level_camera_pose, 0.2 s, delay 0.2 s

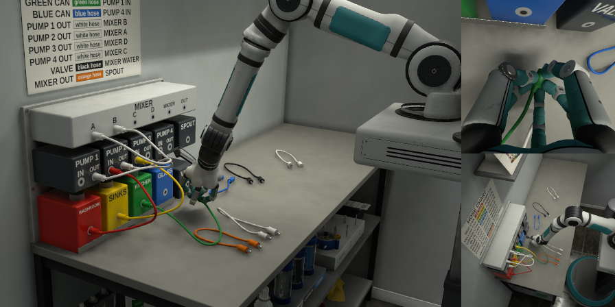R -85 587 1493, -24 85 47, 97 16 20, 12, tips 0 -13 142, 19 -7 145, 8 10 142, -8 14 143, -15 -7 143. Base. Camera 641, 1 29 96, 100 -3 0
R479647623476585547597516520012t500500500i500500500m500500500r500500500l500500500 B500500500

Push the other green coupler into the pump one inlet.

R486637615479584551596506529000t500510494i474510482m489486488r510482487l519509487
